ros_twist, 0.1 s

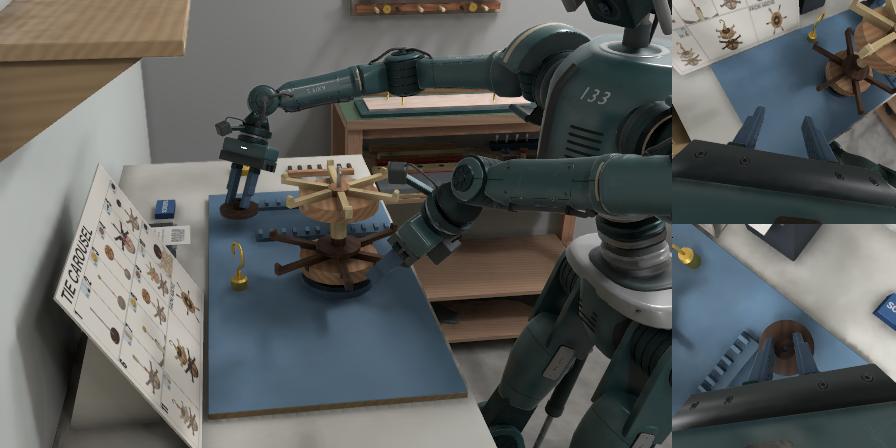R 595 -426 72, 33 33 -89, 71 -70 1, 26. L 446 113 195, 43 -47 -78, -74 -67 -1, 52. Base. Camera 759 1068 756, -22 -87 -44, -97 24 1

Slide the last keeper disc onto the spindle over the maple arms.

right_twist: {linear: {x: -0.068, y: 0.129, z: 0.173}, angular: {x: -0.02, y: -0.02, z: 0.08}}
right_gripper: {position: 0.000}
left_twist: {linear: {x: 0.000, y: 0.000, z: 0.000}, angular: {x: 0.00, y: 0.00, z: 0.00}}
left_gripper: {position: 0.052}
cmd_vel: {linear: {x: 0.000, y: 0.000}, angular: {z: 0.00}}
